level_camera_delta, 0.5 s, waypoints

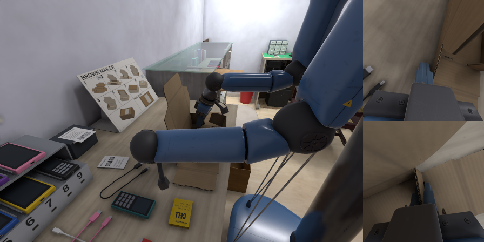R 72 428 698, -24 96 15, 45 -3 89, 7. L -54 414 454, 16 74 65, 99 -12 -11, 0. Base. Camera 1266, -2 51 86, 100 3 0

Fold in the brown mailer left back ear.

R500506500500501503493 L540498494494472479500 B500500500
